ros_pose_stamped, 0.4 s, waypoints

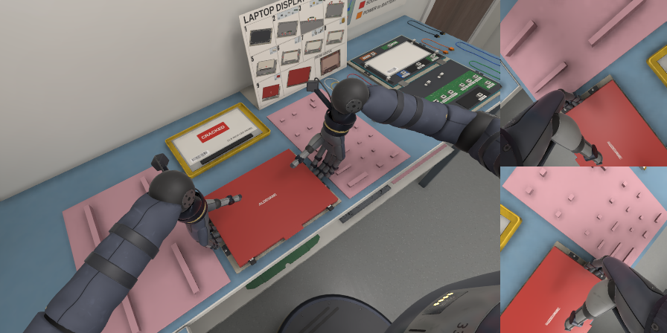R 478 -141 57, 2 75 -66, -3 -66 -75, 96, tips 15 -12 123, 21 104 124, 4 106 125, -13 107 122, -28 104 102. L 487 105 57, -3 -74 -67, -1 -67 75, 96, tips 15 12 123, 20 -104 124, 3 -106 125, -13 -106 122, -28 -105 102. Base. Camera 216 185 634, 50 -30 -82, -57 -82 -5
right_pose: {position: {x: 0.4781, y: -0.1410, z: 0.0569}, orientation: {x: -0.912, y: 0.019, z: -0.004, w: 0.410}}
right_gripper: {position: 0.0960}
right_thumb: {thumb_x: 0.0154, thumb_y: -0.0120, thumb_z: 0.1231}
right_index: {index_x: 0.0211, index_y: 0.1045, index_z: 0.1244}
right_middle: {middle_x: 0.0039, middle_y: 0.1063, middle_z: 0.1252}
right_ring: {ring_x: -0.0126, ring_y: 0.1068, ring_z: 0.1216}
right_little: {little_x: -0.0283, little_y: 0.1041, little_z: 0.1022}
left_pose: {position: {x: 0.4868, y: 0.1049, z: 0.0565}, orientation: {x: 0.913, y: -0.013, z: -0.010, w: 0.408}}
left_gripper: {position: 0.0960}
left_thumb: {thumb_x: 0.0150, thumb_y: 0.0125, thumb_z: 0.1229}
left_index: {index_x: 0.0203, index_y: -0.1044, index_z: 0.1243}
left_middle: {middle_x: 0.0033, middle_y: -0.1061, middle_z: 0.1252}
left_ring: {ring_x: -0.0126, ring_y: -0.1064, ring_z: 0.1215}
left_little: {little_x: -0.0283, little_y: -0.1046, little_z: 0.1021}
base: {forward: 0.0000, left: 0.0000, turn_left: 0.000}

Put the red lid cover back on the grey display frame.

right_pose: {position: {x: 0.4762, y: -0.1471, z: 0.0589}, orientation: {x: -0.906, y: 0.011, z: -0.007, w: 0.422}}
right_gripper: {position: 0.0923}
right_index: {index_x: 0.0211, index_y: 0.0916, index_z: 0.1279}
right_middle: {middle_x: 0.0039, middle_y: 0.0988, middle_z: 0.1266}
right_ring: {ring_x: -0.0126, ring_y: 0.1055, ring_z: 0.1221}
right_little: {little_x: -0.0282, little_y: 0.1041, little_z: 0.1022}
left_pose: {position: {x: 0.4859, y: 0.1105, z: 0.0585}, orientation: {x: 0.908, y: -0.013, z: -0.005, w: 0.419}}
left_gripper: {position: 0.0932}
left_thumb: {thumb_x: 0.0150, thumb_y: 0.0126, thumb_z: 0.1234}
left_index: {index_x: 0.0216, index_y: -0.0909, index_z: 0.1275}
left_middle: {middle_x: 0.0042, middle_y: -0.1001, middle_z: 0.1262}
left_little: {little_x: -0.0280, little_y: -0.1049, little_z: 0.1017}
